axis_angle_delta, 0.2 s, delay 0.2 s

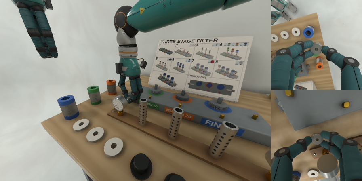R 507 24 44, 1 1 -100, -73 -69 -1, 16, tips 0 -18 145, 12 16 147, -12 14 146. L 481 249 208, 0 -1 -100, 75 66 -1, 16, tips 0 18 145, 12 -15 146, -12 -14 146. Base. Head 0 25. Camera 200 0 216, 91 0 -42, 0 -100 0

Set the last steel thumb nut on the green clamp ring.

right position: -0.6 -0.5 9.7; rotation: 0.02 0.06 1.00 3.5; gripper: 0.1; thumb: 0.0 0.7 -0.3; index: 0.0 -0.6 -0.2; middle: 0.0 -0.5 -0.1
left position: -0.1 -3.4 0.0; gripper: 0.1; thumb: 0.0 -0.9 -0.3; index: 0.0 0.7 -0.3; middle: 0.0 0.5 -0.2
head: 0.1 0.0
